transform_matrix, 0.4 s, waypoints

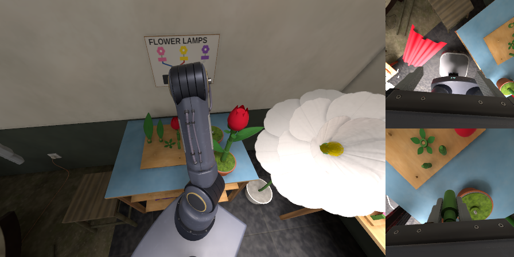R 329 -521 224, 0 0 -100, 14 -99 0, 27. L 432 109 537, 0 0 -100, 0 -100 0, 110. Base. Head -55 48. Camera 17 -66 804, 38 -55 -75, -82 -57 0
right matrix: 0.991 0.135 -0.002 0.329 0.135 -0.991 0.002 -0.521 -0.002 -0.002 -1.000 0.224; gripper: 0.027
left matrix: 1.000 0.000 -0.002 0.432 0.000 -1.000 0.001 0.109 -0.002 -0.001 -1.000 0.537; gripper: 0.110
base: 0.000 0.000 0.000
head: -0.962 0.843

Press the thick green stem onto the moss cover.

right matrix: 0.879 0.476 0.000 0.270 0.476 -0.879 0.005 -0.599 0.002 -0.004 -1.000 0.248; gripper: 0.014
left matrix: 1.000 0.000 0.000 0.432 0.000 -1.000 0.001 0.108 0.000 -0.001 -1.000 0.537
